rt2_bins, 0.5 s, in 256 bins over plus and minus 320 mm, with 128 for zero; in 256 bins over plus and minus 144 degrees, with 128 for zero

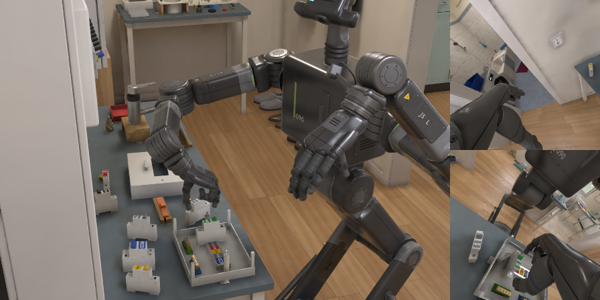R 394 -39 128, 3 1 -100, -95 30 -3, 37, tips 15 11 125, 15 82 125, 6 44 70, -10 41 61, -21 39 56. L 409 446 446, 0 0 -100, -100 0 0, 96, tips 15 12 123, 21 -106 124, 4 -106 125, -13 -107 122, -28 -104 102. Base. Camera 1054 1177 991, -46 -77 -45, -86 51 1

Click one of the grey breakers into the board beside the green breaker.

0 168 96 129 135 126 113 152 128 128 128 128 128 128 128 128 129 128 128 129 128 128 129 128 128 128 128 128 128 0 128 128 128 128 128 128 128 128 128 128 128 128 128 128 128 128 128 128
